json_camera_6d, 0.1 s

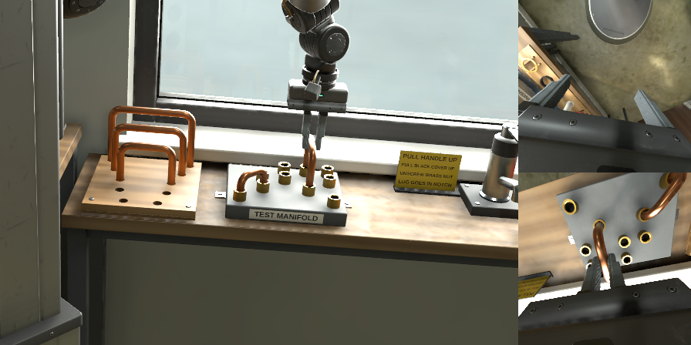R 103 -59 1584, -8 91 41, -100 -7 -5, 14. L -581 -122 1105, -9 91 41, -68 25 -69, 110. Camera 1445, 9 -91 -41
{"right": {"position": [0.103, -0.059, 1.584], "rotation": [0.013, 0.413, -0.911, -0.996, -0.072, -0.047], "gripper": 0.014}, "left": {"position": [-0.581, -0.122, 1.105], "rotation": [0.731, 0.341, -0.591, -0.677, 0.246, -0.694], "gripper": 0.110}}

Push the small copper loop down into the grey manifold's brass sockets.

{"right": {"position": [0.103, -0.049, 1.588], "rotation": [0.013, 0.413, -0.911, -0.996, -0.072, -0.046], "gripper": 0.000}, "left": {"position": [-0.581, -0.122, 1.105], "rotation": [0.731, 0.341, -0.591, -0.676, 0.247, -0.695], "gripper": 0.110}}
